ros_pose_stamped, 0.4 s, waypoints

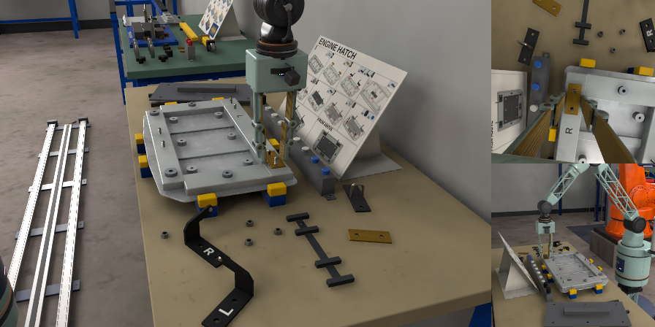R 791 29 85, 0 0 -100, -100 0 0, 43. Camera 468 -842 558, 24 84 -48, 96 -28 0
pose: {position: {x: 0.7908, y: 0.0292, z: 0.0850}, orientation: {x: 0.707, y: -0.708, z: 0.000, w: 0.000}}
gripper: {position: 0.0432}

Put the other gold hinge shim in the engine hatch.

pose: {position: {x: 0.8021, y: 0.0015, z: 0.1265}, orientation: {x: 0.623, y: -0.782, z: 0.002, w: 0.000}}
gripper: {position: 0.0499}
